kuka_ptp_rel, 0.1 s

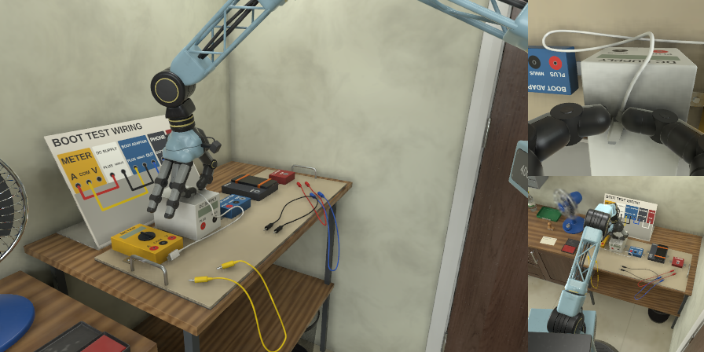R joints 18 57 11 74 -25 54 -66, 845 -209 114, -6 -18 -98, 32 93 -19, 9, tips 0 -17 158, 30 125 157, 0 15 160, -30 125 157. Torso joints 597. Base. Camera 449 605 452, 24 -92 -32, -97 -26 0

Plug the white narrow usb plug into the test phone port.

PTP_REL {A1 0.05, A2 -0.02, A3 0.02, A4 0.03, A5 0.00, A6 -0.02, A7 -0.02}
